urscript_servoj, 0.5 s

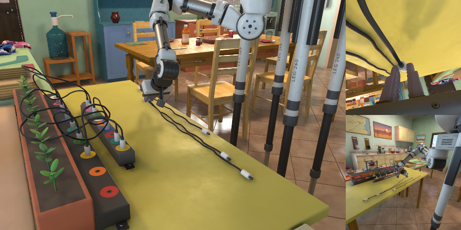R joints 47 109 -125 124 75 -97 -10, 618 -139 51, 0 -73 -68, 100 -4 4, 13. Torso joints 672. Base. Camera 1079 862 434, -46 -80 -38, -87 49 1
servoj([0.8118, 1.8991, -2.1731, 2.1632, 1.3051, -1.6900, -0.1790])
rq_move(224)
set_torso([0.672])
set_base([0.000, 0.000, 0.0000])

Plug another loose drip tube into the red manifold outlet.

servoj([0.9241, 1.8776, -1.8771, 2.0928, 1.4392, -1.5262, 0.0863])
rq_move(255)
set_torso([0.673])
